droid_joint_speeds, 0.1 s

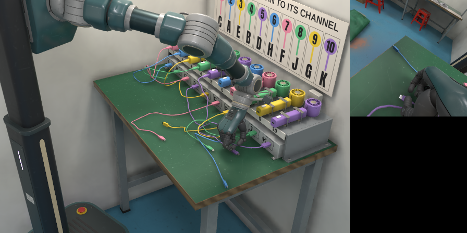R joints 75 68 -123 68 -80 77 15, 326 -556 24, 5 -22 -97, -97 22 -10, 1, tips 18 35 105, 19 59 106, 6 43 73, -10 40 65, -21 39 58. Torso joints 795. Base. Camera -665 -1125 892, 64 54 -55, 65 -76 0

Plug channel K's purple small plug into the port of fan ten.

[0.00, 0.00, 0.00, 0.00, 0.00, 0.00, 0.00, 0.95, 0.000, 0.000, 0.000, 0.000, 0.000, 0.000, 0.000, 0.000, 0.000, 0.000, 0.000, 0.000, 0.000, 0.000, 0.000, 0.000, 0.000, 0.000, 0.00]
